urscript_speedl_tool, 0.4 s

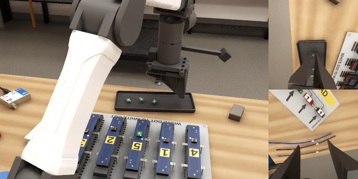R 502 318 483, -2 100 -2, -98 -2 18, 75. L 132 398 629, 1 100 3, -27 3 -96, 14. Camera 436, 1 53 85, 100 -1 0

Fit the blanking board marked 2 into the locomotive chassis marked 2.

speedl(in_tool([0.000, 0.000, 0.000, 0.00, 0.00, 0.00]), a=5) # right
rq_move(0) # right
speedl(in_tool([-0.002, 0.007, -0.002, -0.02, -0.01, 0.00]), a=5) # left
rq_move(242) # left
